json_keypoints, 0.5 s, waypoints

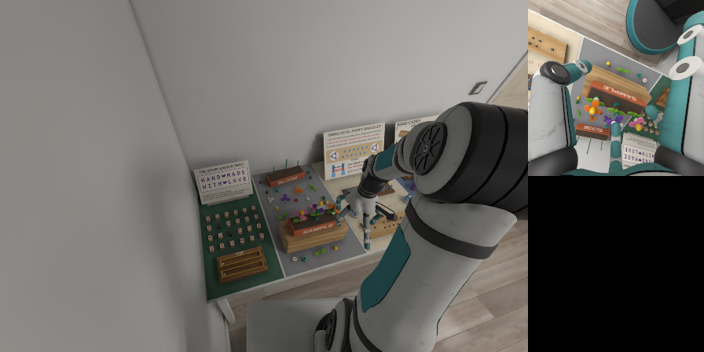R 439 -167 331, 0 -1 -100, 30 96 -1, 109, tips 0 -67 147, 113 -37 129, 36 49 147, -36 48 147, -113 -37 129. Base. Camera 22 182 1009, 69 -4 -72, -5 -100 0
{"arm": {"points": [439.1, -165.7, 450.8, 419.6, -228.0, 331.3, 457.7, -105.1, 330.3], "thumb": [0.0, -66.8, 146.9], "index": [112.7, -36.8, 129.2], "middle": [35.6, 48.5, 147.0], "ring": [-35.6, 48.5, 147.0], "little": [-112.8, -36.8, 129.2]}, "base": [0.0, 0.0, 0.000]}

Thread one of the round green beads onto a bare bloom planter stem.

{"arm": {"points": [451.7, -138.1, 459.9, 435.8, -181.0, 339.9, 466.6, -95.0, 339.9], "thumb": [0.0, -51.2, 147.0], "index": [113.1, -36.9, 129.2], "middle": [22.4, 30.6, 147.0], "ring": [-22.4, 30.6, 147.0], "little": [-113.1, -36.9, 129.2]}}
